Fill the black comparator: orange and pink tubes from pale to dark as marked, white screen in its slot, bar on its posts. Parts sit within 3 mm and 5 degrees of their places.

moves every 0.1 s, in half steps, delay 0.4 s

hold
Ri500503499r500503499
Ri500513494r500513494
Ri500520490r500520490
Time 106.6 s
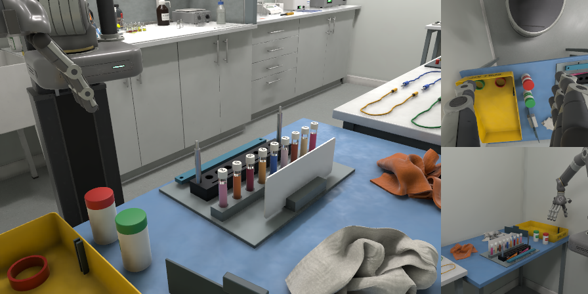C525 R420550389500600500582500557153t500408676i530590678m500590678r470590678e403433474

Ri500527483r500527483
Ri500521485r500521485
Ri500513490r500513490
Ri500507494r500507494
hold
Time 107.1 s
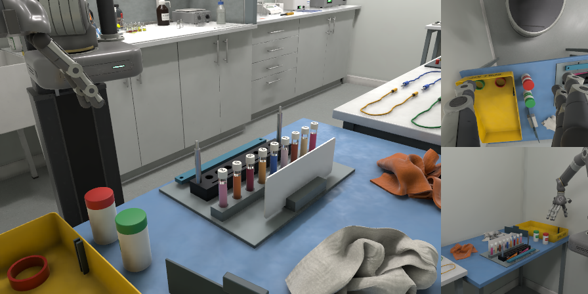C525 R420550389500600500582500557153t500408676i530606671m500590678r470606671e403433474

Rt500501500m500499500
R509500502500508500500t500509500m500491500
R519502504500518498500t500512500m500488500
R536504507499526496500t500511499m500489499
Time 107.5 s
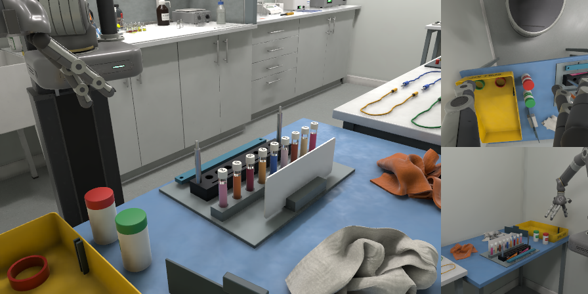C525 R420550389500600500582500557153t500407676i530624658m500590678r470624658e403433474

R549506511499528496500t500509499m500490499
R564508516500528498500t500507500m500489500
R577510519500528498500t500507500m500488500
R584510520499526496500t500507500m500488500
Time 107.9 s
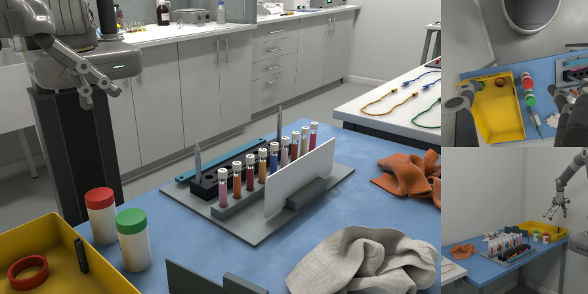C525 R423551390501600500587499549139t500417676i530625657m500579679r470625657e403433474

R584510520499526496500t500507500m500488500
R585510520501526496500t500508500m500488500
R587510519501526496500t500508499m500488500
R585510520499528496500t500509500m500488500
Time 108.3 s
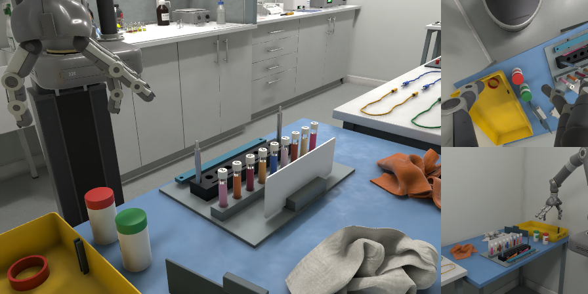C525 R438553393503600499596498529116t500426676i530625657m500565678r470625657e407433474

R586510522499528496500t500509500m500488500
R586508522499526496500t500510500m500488500
R585508520499526496500t500510500m500488500
R585510520499528496500t500510500m500488500
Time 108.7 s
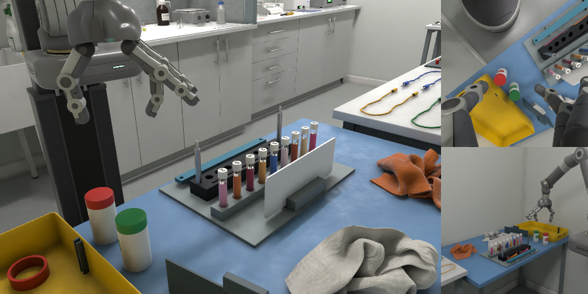C525 R457555398505600499600495508093t500435676i530625657m500551678r470625657e413434473

R585510520499528494500t500511500m500488500
R585514520499526496500t500511500m500494500
R585516520499526496500t500512500m500495500
R584520520499528496500t500512500m500496500
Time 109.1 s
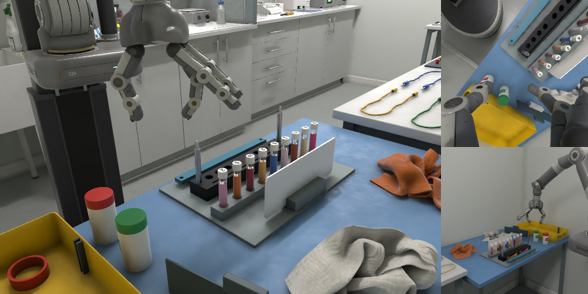C525 R476557402506600497599493487068t500446676i530625657m500536678r470625657e421437473

R582524521499528496500t500512500
R575534518499526496500t500513500
R566546515499526496500t500504499i500499501m500494499r500499501
R545552511499528494500t500510497i500494505m500483494r500494505
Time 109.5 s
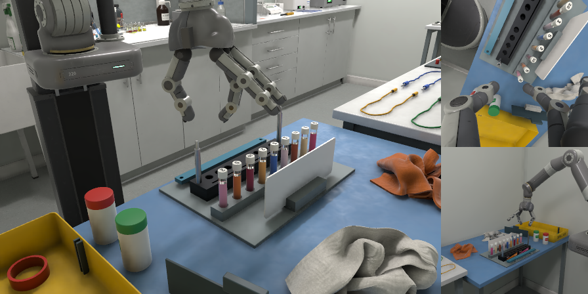C525 R495560407508600495594491466046t500458676i530625657m500527678r470625657e430440472

R522550506497528495500t500503499i500499500m500497499r500499500
R504540501499526496500t500509498i500497503m500493497r500497503
R500528500499526496500t500501501i500504497m500510503r500504497
R498518498499520496500
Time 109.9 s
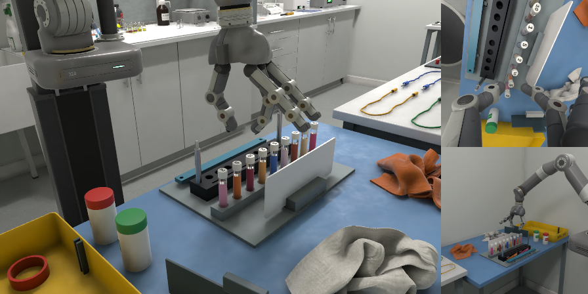C525 R511569410508599493584489447029t500469676i530624657m500521677r470624657e442447471

R498508500
hold
hold
R500500500
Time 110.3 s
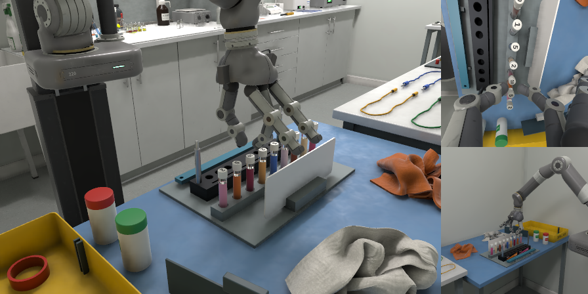C525 R513577411509599491571487431020t500475675i530624658m500518676r470624658e447450472

hold
hold
R500504500
R500510502
R500522502
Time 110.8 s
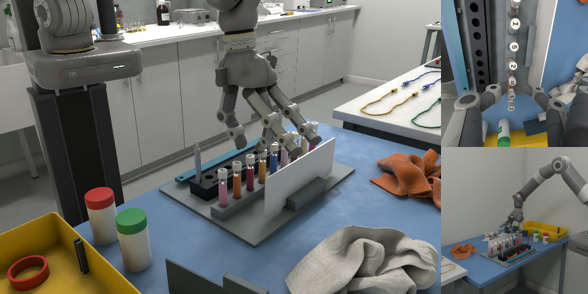C525 R513578411510599490570486430027t500474676i530625657m500524678r470625657e447451472

R500532500
R500532500t500504500m500496500
R500522500
R500512500t500504500m500496500
Rt500504500m500496500
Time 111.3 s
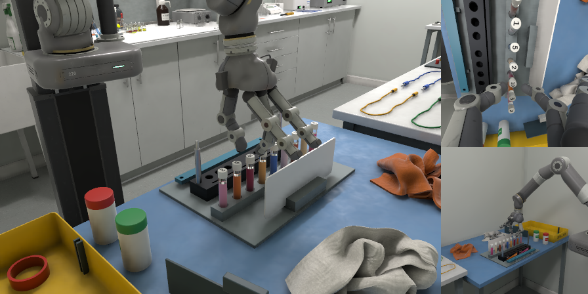C525 R513579411510599490570486430027t500474676i530625657m500524678r470625657e448452471

R500496500t500504500m500496500
R500486500t500504500m500496500
R498472500t500501500m500498499
R498460500t500504498i500498502m500492497r500498502
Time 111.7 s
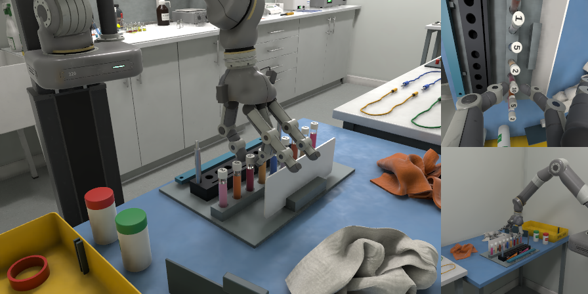C525 R513585411510599490570486430020t500477675i530625657m500520678r470625657e450454469

R490454510t500507497i500493506m500487495r500493506
R474456523t500509497i500491508m500486495r500491508
R450470526t500509497i500491507m500486495r500491507
R427486521i500492506r500492506
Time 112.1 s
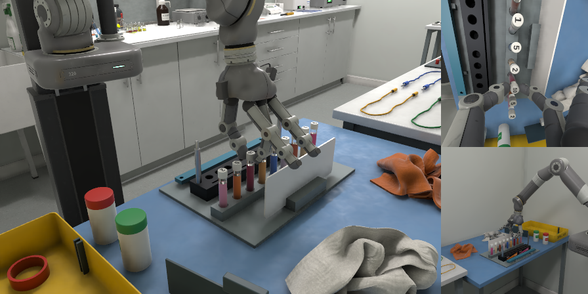C525 R513582411510599490570486430016t500480676i530625657m500518678r470625657e449452470

R420500520i500493505r500493505
R430504528
R451508530
R473510520
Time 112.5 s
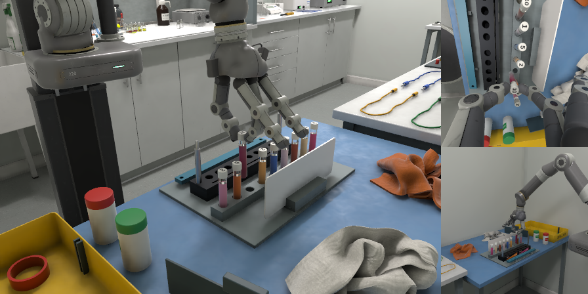C525 R507574415510599490570486430013t500480675i530616665m500516677r470616665e442445475

R489510508
R496508503
R500504502500500502500
Ri500502499r500502499
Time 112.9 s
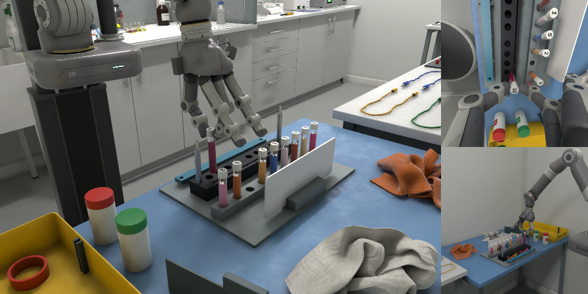C525 R493574420511599490570485430013t500480675i530607671m500516677r470607671e433439479

R500500500
hold
hold
R502502498
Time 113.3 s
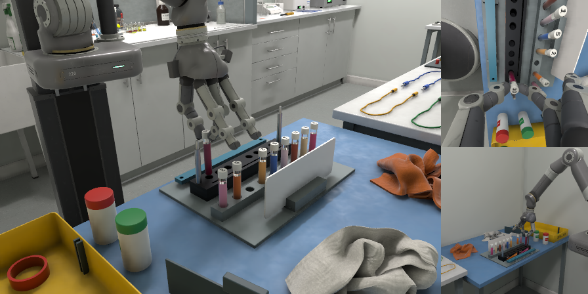C525 R490576422510599490570486430013t500480675i530606671m500516677r470606671e434439479

R504508497502500502500e514508499
R504514497503500504500e520510496
R504520499
R500524500
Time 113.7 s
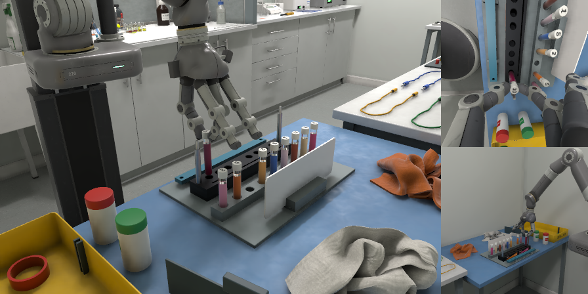C525 R491576422510599490570486430013t500480675i530608670m500516677r470608670e434439479

R498524500m500488495
R498520502t500504499m500494498
R500512502t500499500m500500501
R500504500t500498500m500501500
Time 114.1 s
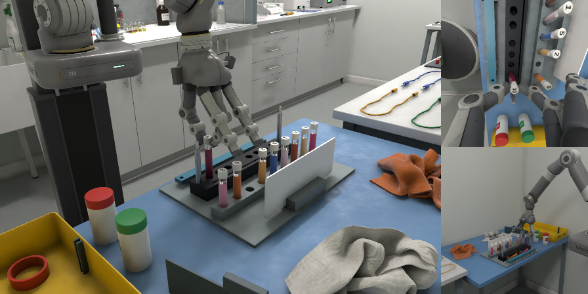C525 R491579421508599492571488430013t500480675i530608670m500516678r470608670e437441478

Rt500497500m500502500
R500486500t500496499m500504499
R500466500t500496500i500505496m500505500r500505496
R523458512i500508494r500508494
